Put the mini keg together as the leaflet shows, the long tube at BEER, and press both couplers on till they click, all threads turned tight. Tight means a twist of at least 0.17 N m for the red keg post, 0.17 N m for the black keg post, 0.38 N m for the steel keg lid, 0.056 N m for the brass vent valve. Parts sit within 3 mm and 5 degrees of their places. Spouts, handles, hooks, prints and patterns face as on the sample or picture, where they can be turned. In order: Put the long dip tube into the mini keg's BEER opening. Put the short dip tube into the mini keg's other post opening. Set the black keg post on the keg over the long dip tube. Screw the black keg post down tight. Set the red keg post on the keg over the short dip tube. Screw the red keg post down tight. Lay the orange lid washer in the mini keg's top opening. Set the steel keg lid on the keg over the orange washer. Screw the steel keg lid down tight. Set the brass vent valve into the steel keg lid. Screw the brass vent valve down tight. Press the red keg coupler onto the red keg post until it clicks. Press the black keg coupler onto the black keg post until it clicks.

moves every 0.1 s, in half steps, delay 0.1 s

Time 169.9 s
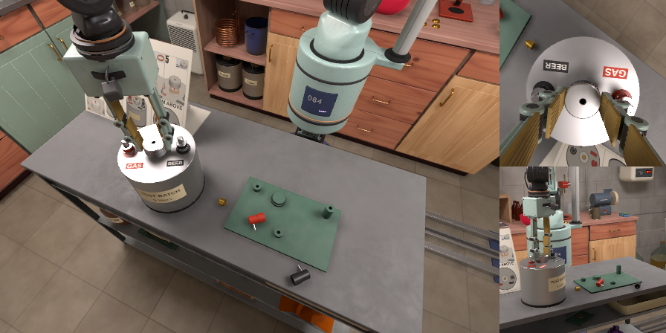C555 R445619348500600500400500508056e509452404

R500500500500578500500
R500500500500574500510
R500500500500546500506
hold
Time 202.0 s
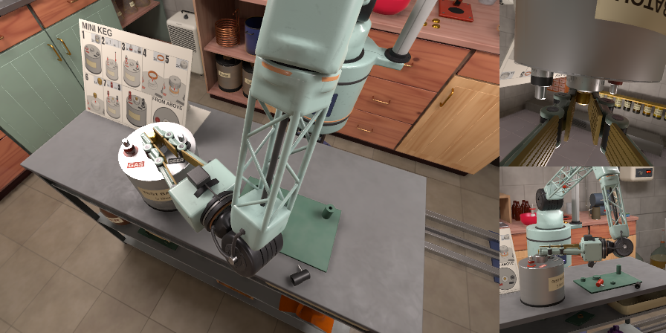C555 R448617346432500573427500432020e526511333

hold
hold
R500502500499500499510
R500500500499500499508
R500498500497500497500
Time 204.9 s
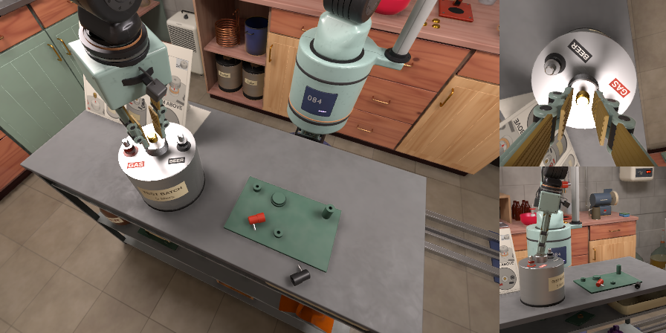C555 R445613349489599511427500432032e515449402

R499504504485500484500
R499502501489500489500
R499502501493496493496
R500502500497466497500
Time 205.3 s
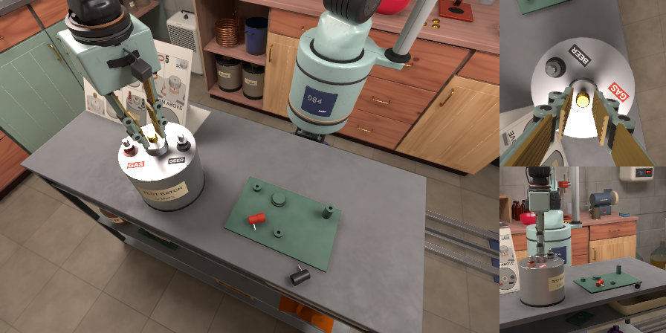C555 R444613350499600501427500431032e512449406

R501502501500434500500
R501500501500422500500
R500500500500420500500
R500500500500418500500
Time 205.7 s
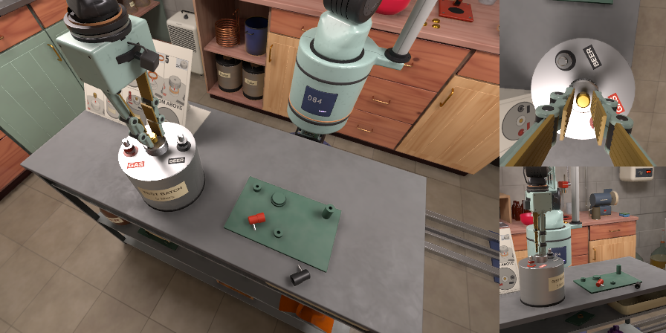C555 R444614350500600500467500405028e511449406

R500500500500418500500
R500502500500418500500
R500500500500420500500
R500500500500420500500
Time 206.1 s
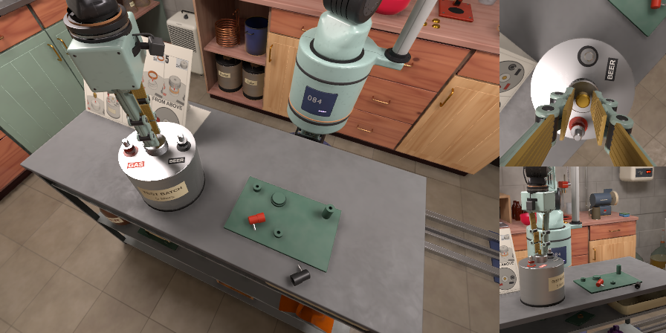C555 R444614350500600500522500402028e511449406

R500500500500418500500
R500500500500418500500
R500500500500420500500
R500500500500420500500
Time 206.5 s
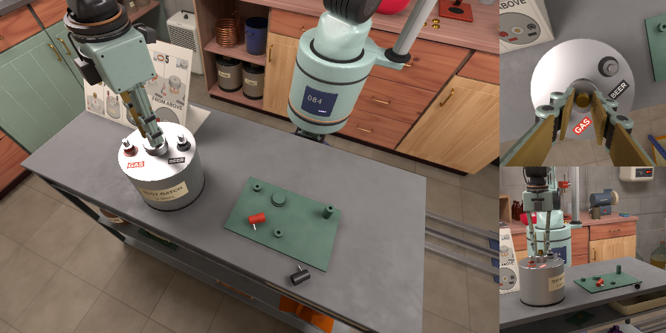C555 R445613350500600500574500433028e511449406

R500500500500420500500
R500500500500420500500
R500500500500418500500
R500500500500418500500
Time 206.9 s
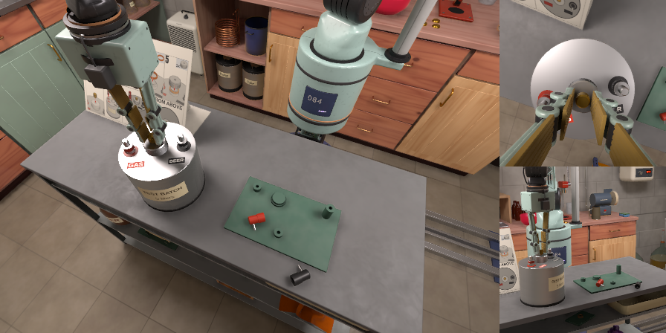C555 R445614350500600500600500496028e511449406

R500500500500420500500
R500500500500420500500
R500500500500420500500
R500500500499418501500
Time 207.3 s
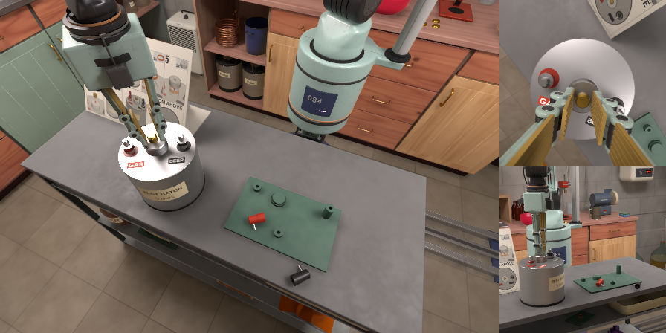C555 R445614350500600500587500549028e511449406

R500500500499418501500
R499498501500420500500
R500500500500420500500
R500502500500420500500
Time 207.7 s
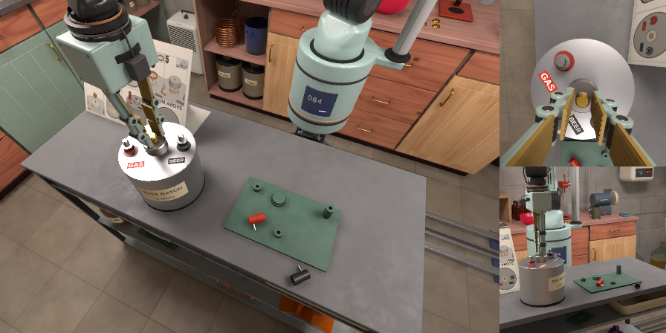C555 R444613350500600500542500591028e511449406

R500500500500420500500
R500500500500418500500
R500500500500418500500
R500500500500430500500
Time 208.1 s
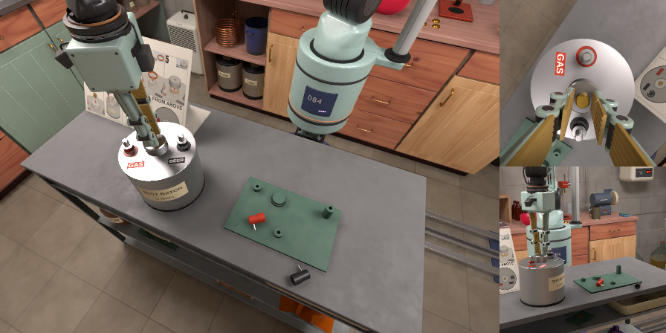C555 R445614350500600500474500597028e511449406

R500500500500462500500
R500500500500488500500
hold
R500500500500502500485
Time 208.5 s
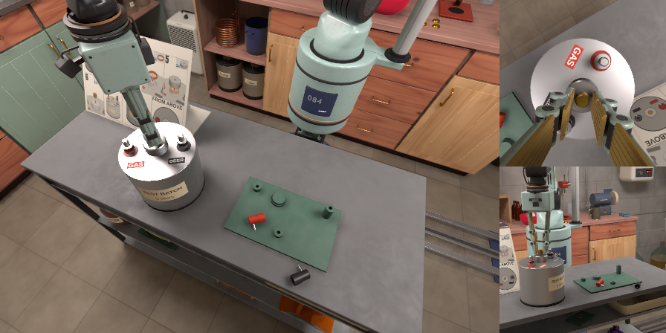C555 R444613350500600500450500587028e511449406

hold
hold
hold
hold
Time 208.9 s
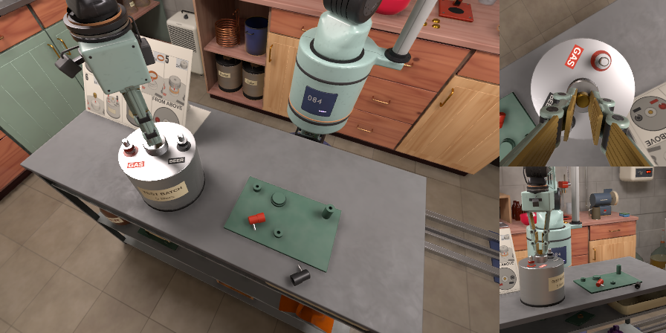C555 R445613350500600500451500587020e511449406

hold
R500500500500534500490
R500500500500566500500
R499500501500578500500
R499500501500580500500
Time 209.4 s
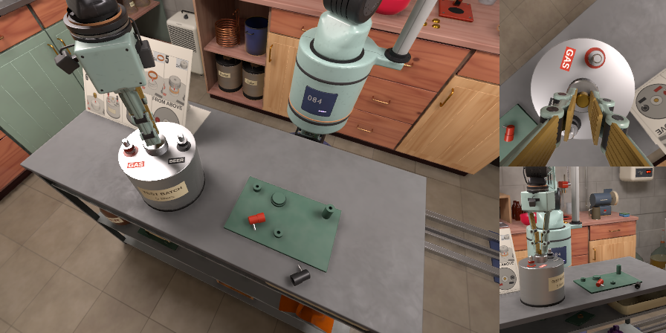C555 R445613350500600500474500597020e511449406

R499500501500578500500
R500500500500578500500
R499500501500580500500
R499500501500578500500
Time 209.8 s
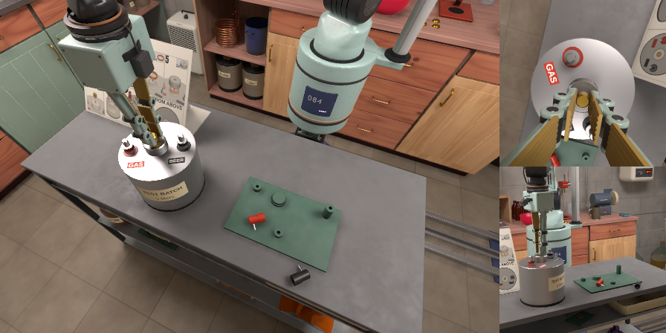C555 R445613350500600500541500591020e511449406

R499500501500578500500
R499500501500578500500
R499500501500580500500
R499500501500580500500
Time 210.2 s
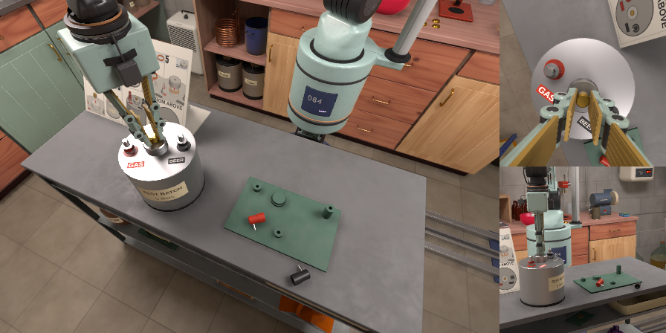C555 R445614350500600500585500552020e511449406

R499500501500578500500
R499500501500578500500
R499500501500578500500
R499500501500578500500
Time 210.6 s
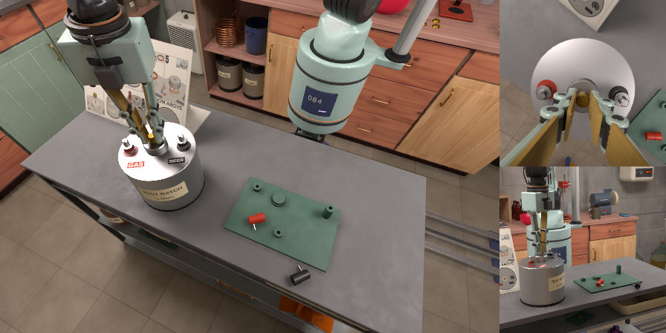C555 R445614350500600500600500502020e511449406

R499500501500578500500
R499500501500580500500
R499500501500580500500
R500500500500578500500
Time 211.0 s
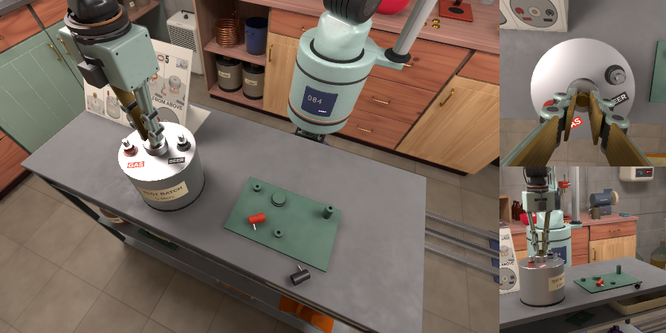C555 R444614350500600500579500438020e511449406

R500500500500578500500
R500500500500580500500
R499500501500578500500
R499500501500578500500
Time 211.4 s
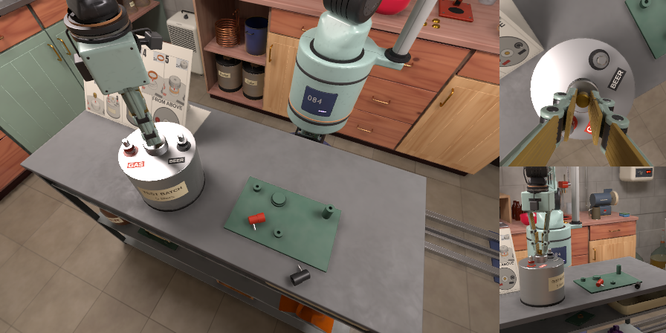C555 R444614350500600500537500407020e511449406

R500500500500580500500
R500500500500580500500
R500500500500578500500
R500500500499578499500
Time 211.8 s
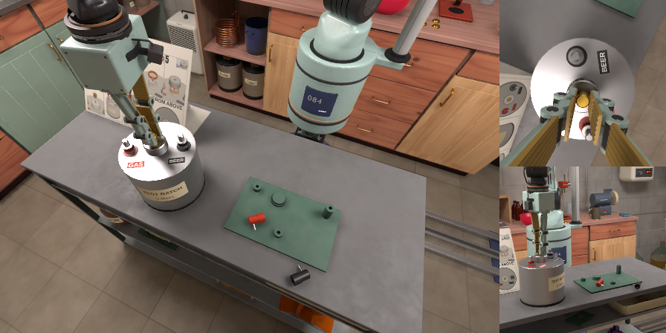C555 R444614350500600500470500405020e511449406

R500500500500578500500
R500500500500578500500
R500500500500578500500
R500500500500580500500
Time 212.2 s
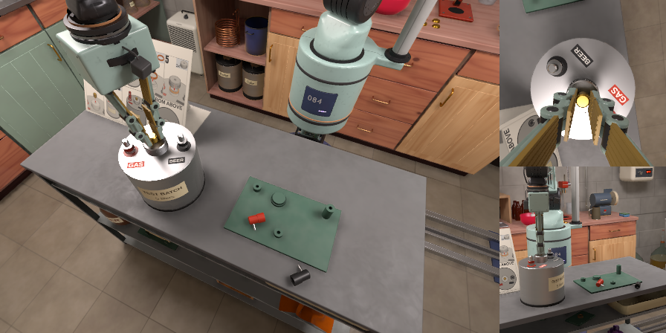C555 R444614350500600500426500433020e511449406

R500500500500580500500
R500500500500578500500
R500500500500578500500
R500500500500578500500
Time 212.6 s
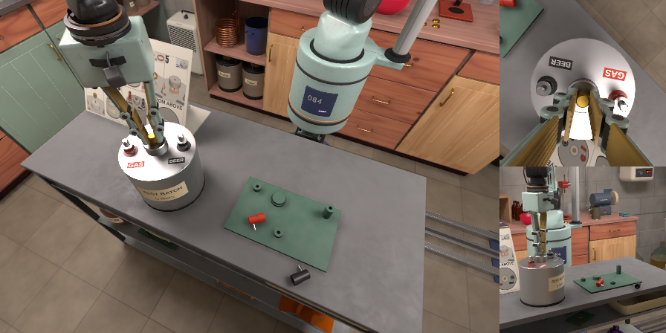C555 R444614350500600500400500494020e511450406

R500500500500578500500
R500500500500580500500
R500500500499574501510
R500500500500546500507
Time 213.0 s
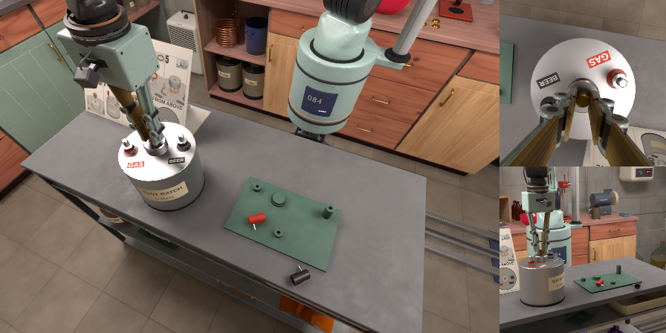C555 R445614350500600500411500545020e511450406

hold
hold
R500500500500494500500
R500500500500466500500
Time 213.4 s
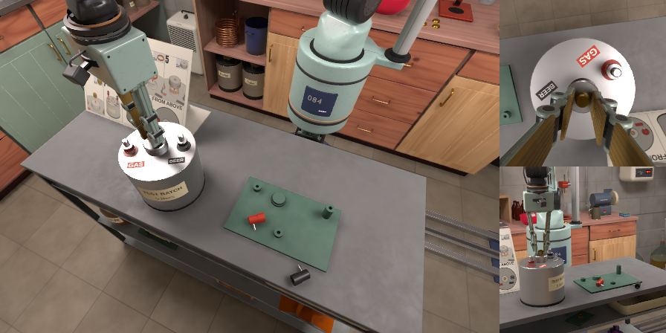C555 R445614350500600500422500562027e511450406

R500500500500436500500
R500500500500422500500
R500500500500420500500
R500500500500420500500
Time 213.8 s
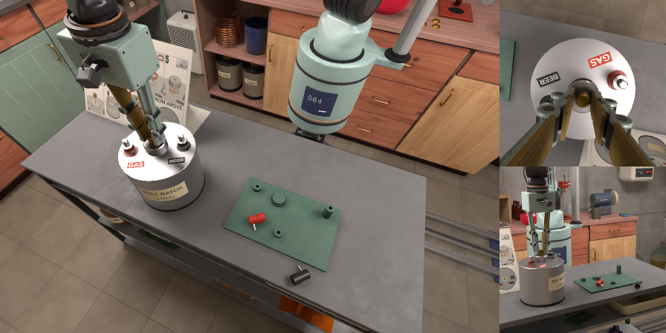C555 R445614350500600500402500520027e511450406

R500500500500420500500
R500500500500422500500
R500500500500422500500
R500500500500422500500
